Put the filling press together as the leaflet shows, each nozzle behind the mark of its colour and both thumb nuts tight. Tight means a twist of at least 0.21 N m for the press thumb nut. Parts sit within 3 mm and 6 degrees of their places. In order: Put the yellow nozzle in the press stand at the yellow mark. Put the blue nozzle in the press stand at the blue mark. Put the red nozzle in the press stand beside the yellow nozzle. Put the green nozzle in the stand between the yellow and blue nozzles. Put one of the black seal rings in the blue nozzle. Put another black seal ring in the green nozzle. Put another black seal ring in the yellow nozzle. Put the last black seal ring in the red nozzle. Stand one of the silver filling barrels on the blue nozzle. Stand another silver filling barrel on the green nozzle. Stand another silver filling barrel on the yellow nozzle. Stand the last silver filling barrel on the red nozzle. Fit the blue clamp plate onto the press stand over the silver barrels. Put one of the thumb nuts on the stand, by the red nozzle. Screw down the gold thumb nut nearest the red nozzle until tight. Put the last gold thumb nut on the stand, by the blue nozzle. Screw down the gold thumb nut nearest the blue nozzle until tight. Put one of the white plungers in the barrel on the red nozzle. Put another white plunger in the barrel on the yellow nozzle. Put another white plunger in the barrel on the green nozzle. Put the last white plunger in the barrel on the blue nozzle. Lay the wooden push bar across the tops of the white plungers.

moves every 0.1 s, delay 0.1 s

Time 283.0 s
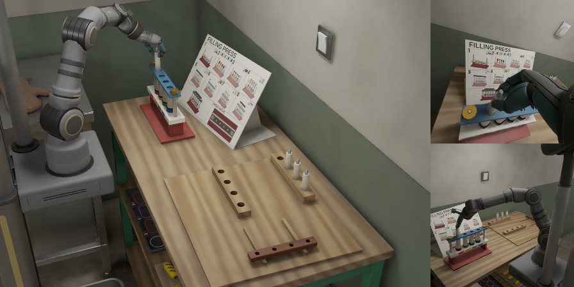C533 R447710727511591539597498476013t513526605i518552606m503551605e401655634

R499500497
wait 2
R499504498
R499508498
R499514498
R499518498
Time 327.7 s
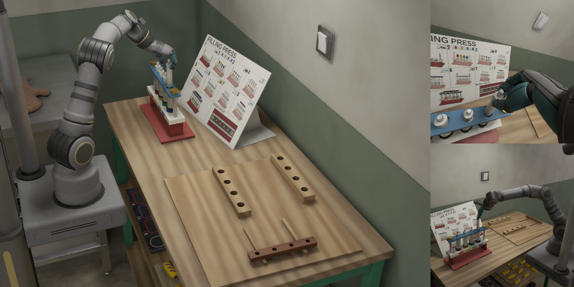C533 R460706692512593536595500468013t512527605i518554605m503552605e419659601

R499504497
R500505498
R500505498
R500505498
R499506498
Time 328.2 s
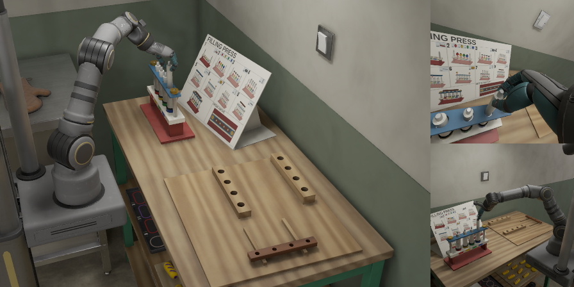C533 R460708692513593536595500468013t512527605i518554605m503552605e419659601

R499506497
R499505498
hold
hold
hold
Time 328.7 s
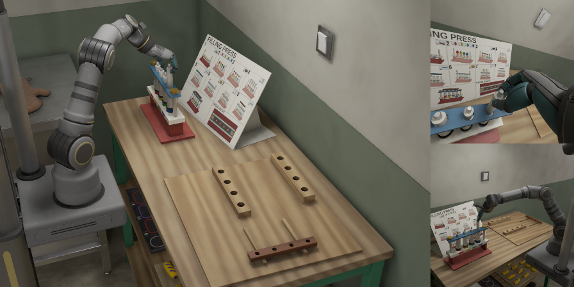C533 R460710692513593536595500468013t512527605i518554605m503552605e419659601

hold
R499504497
R499508497t501512497m501496498
R500513497
R500518498
R500522498
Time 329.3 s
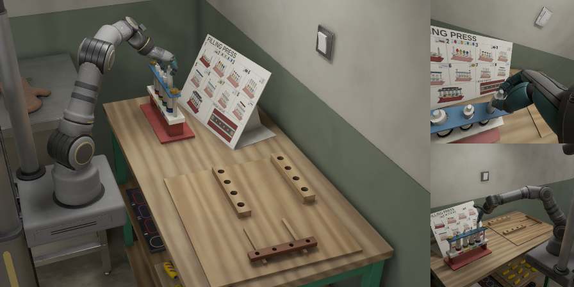C533 R460713692513593536595500468013t512527605i518554605m504552605e419659602

R499525498
R499522497
R499518497
R499512498
R499509498
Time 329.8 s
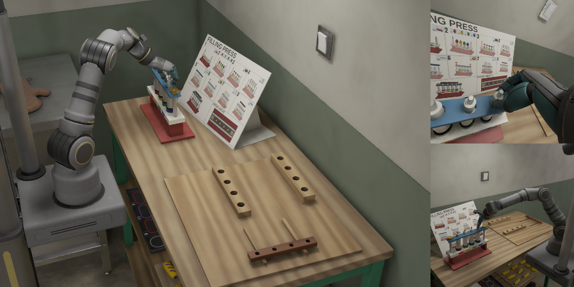C533 R460722692512593536595500468013t512527605i518554605m504552605e420660603

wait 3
R500501498t501509497i500494498m500497498
Rt500503499i500498499m500499499
Rt500499500i500501500m500501500
R499500498t500499500i500501500
Rt500498500i500502500m500502500
